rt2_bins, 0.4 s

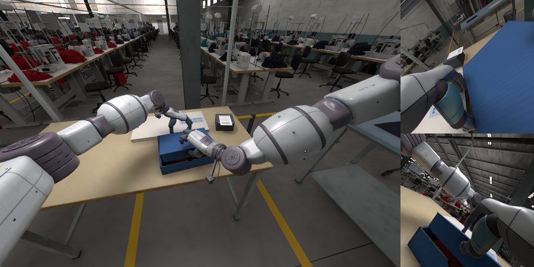R 660 -47 141, 57 35 -74, 63 40 67, 40, tips 21 28 153, 30 88 155, 6 88 154. L 888 -29 56, 0 0 -100, -18 98 0, 80, tips 21 -8 153, 30 -109 155, 6 -108 154. Base. Camera 222 -17 575, 76 -15 -63, -20 -98 0

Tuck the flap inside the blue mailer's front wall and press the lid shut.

0 127 128 123 128 128 128 205 128 128 128 128 128 128 128 128 128 128 128 128 128 128 128 81 129 128 129 128 128 128 128 128 128 128 128 128
